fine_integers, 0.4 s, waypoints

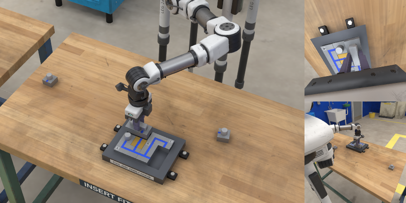R 747 175 85, -1 0 -100, -99 -16 1, 23. Base. Camera 1675 896 1452, -56 -40 -73, -59 81 1
74741,17492,8502,23874,-20320,-91,2281,0,0,0

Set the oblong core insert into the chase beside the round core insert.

74976,17793,7989,24048,-20284,-167,1139,56,-54,6
